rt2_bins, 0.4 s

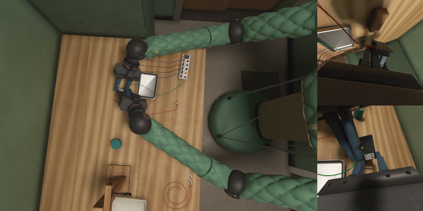R 859 -164 85, 45 65 -61, 85 -10 52, 34. L 822 -150 97, 28 -73 -62, 85 -11 52, 4. Camera 692 31 1014, 0 -12 -99, -100 5 0

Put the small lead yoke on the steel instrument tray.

0 128 128 128 128 128 128 199 132 127 130 129 123 127 255
